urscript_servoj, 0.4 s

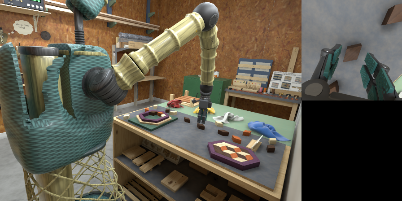R joints 135 24 9 104 -39 -38 93, 734 -332 82, -1 0 -100, 95 32 -1, 54. Torso joints 596. Base. Camera -304 -841 508, 69 68 -27, 71 -70 4
servoj([2.3555, 0.4159, 0.1496, 1.8074, -0.6849, -0.6707, 1.6253])
rq_move(132)
set_torso([0.596])
set_base([0.000, 0.000, 0.0000])

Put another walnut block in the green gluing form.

servoj([2.3561, 0.4112, 0.1510, 1.8090, -0.6833, -0.6693, 1.6278])
set_base([0.000, 0.000, 0.0002])
